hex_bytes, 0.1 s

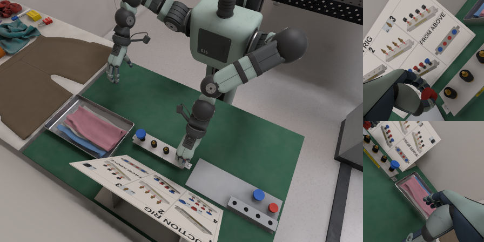R -236 626 608, 1 100 1, -50 1 -87, 81, tips 12 -11 103, 18 88 105, 4 90 105, -11 90 102. L 4 705 288, 0 100 0, 49 0 87, 19, tips 12 -24 104, 20 -55 105, 5 -55 105, -9 -36 47. Base. Camera 802, -1 85 52, 100 1 0

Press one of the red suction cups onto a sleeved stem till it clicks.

8008008008008008000008008008008008008008008008008008008008BA80F7FE800800800F35800800800800800800800800800800800800800800800
